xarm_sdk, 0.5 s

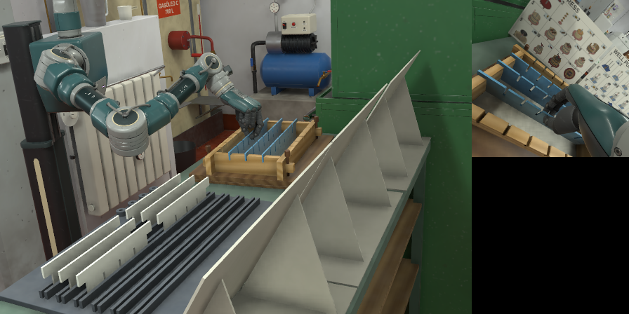R 588 -134 80, 5 -2 -100, 96 -29 5, 0, tips 15 38 124, 24 53 125, 6 53 125, -10 43 56, -22 42 51. Base. Camera 719 -1637 551, -11 94 -34, 99 9 -7
arm.set_servo_cartesian([587.7, -134.1, 80.2, 177.1, 0.3, 73.0])
arm.set_gripper_position(0)
arm.move_thumb(14.8, 38.5, 124.3)
arm.move_index(23.6, 52.6, 125.3)
arm.move_middle(6.2, 53.1, 124.9)
arm.move_ring(-9.9, 43.0, 56.0)
arm.move_little(-22.0, 42.1, 50.7)
base.move(0.0, 0.0, 0.0)

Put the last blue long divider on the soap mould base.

arm.set_servo_cartesian([587.4, -134.3, 79.8, 177.1, 0.3, 72.9])
arm.set_gripper_position(58)
arm.move_thumb(14.8, 34.7, 124.6)
arm.move_index(23.9, 57.0, 125.6)
arm.move_middle(6.3, 57.4, 125.2)
arm.move_ring(-10.1, 42.5, 55.9)
arm.move_little(-21.6, 42.2, 50.7)
